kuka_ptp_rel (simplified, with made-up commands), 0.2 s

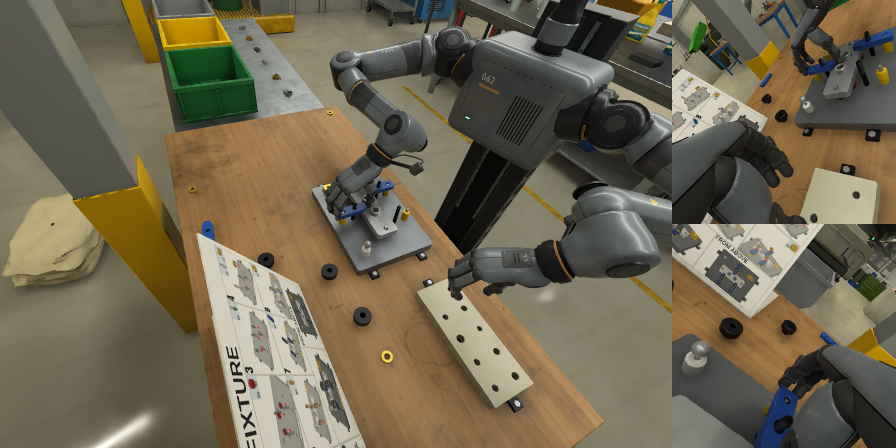R joints 56 55 -67 127 35 -92 95, 533 -90 72, 1 1 -100, 97 -25 1, 77, tips 17 -1 124, 28 92 125, 6 93 125, -16 86 121. L joints 28 83 -21 123 98 -60 -14, 521 238 134, 1 0 -100, -57 82 -1, 40, tips 17 -18 124, 26 -75 125, 6 -75 124, -15 -75 121. Torso joints 605. Base. Camera 928 263 626, -45 -46 -76, -77 63 7

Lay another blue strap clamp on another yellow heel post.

R: PTP_REL {A1 0.28, A2 0.02, A3 0.39, A4 0.17, A5 0.49, A6 -0.39, A7 -0.13}
R: GRIP(79.4)
R: SET_thumb({thumb_x -0.1, thumb_y -2.9, thumb_z -0.1})
R: SET_index({index_x 0.1, index_y 2.4, index_z 0.0})
R: SET_middle({middle_x 0.0, middle_y 1.7, middle_z 0.0})
R: SET_ring({ring_x 0.1, ring_y 2.7, ring_z 0.0})
L: PTP_REL {A1 -0.06, A2 0.04, A3 0.04, A4 0.02, A5 0.03, A6 0.04, A7 -0.03}
